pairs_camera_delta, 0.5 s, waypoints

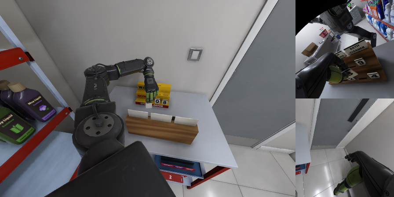R 447 105 4, 0 75 66, 84 -36 41, 96, tips 15 -12 123, 21 106 124, 4 106 125, -13 107 122, -28 104 102. L 7 12 606, 4 86 50, -16 -49 85, 0, tips 14 -40 124, 24 -53 126, 6 -55 125, -9 -40 58, -21 -40 53. Base. Head 57 41. Camera 582, 0 -75 -66

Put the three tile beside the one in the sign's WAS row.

R: position x=+0 y=+0 z=+0 rotation rx=+0.1 ry=+0.0 rz=+0.0 | L: position x=+25 y=-38 z=+41 rotation rx=+0.6 ry=-40.4 rz=-34.4 thumb thumb_x=+1 thumb_y=-11 thumb_z=-4 index index_x=-1 index_y=+6 index_z=-2 middle middle_x=+0 middle_y=+4 middle_z=-2 ring ring_x=-1 ring_y=-1 ring_z=-1 little little_x=+0 little_y=-1 little_z=-1 | base forward=+0 left=+0 turn_left=+0.0 | head pan=-0.1 tilt=+0.0
